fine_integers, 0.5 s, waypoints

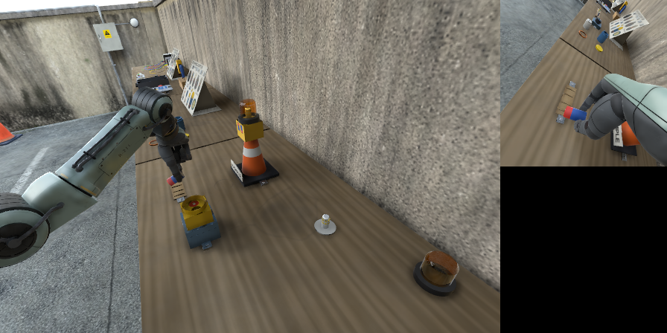R 442 413 99, 4 -15 -99, 5 99 -15, 10, tips 19 34 148, 21 73 150, 9 53 77, -13 51 68. Base. Camera 559 -261 503, 14 84 -53, 97 -22 -9
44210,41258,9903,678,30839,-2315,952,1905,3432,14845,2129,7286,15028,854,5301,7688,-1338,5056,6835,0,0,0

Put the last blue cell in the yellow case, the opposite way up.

45175,36869,13246,3072,27574,-3525,0,2123,5255,14315,2428,5409,14394,854,5354,7581,-1338,5143,6753,0,0,0
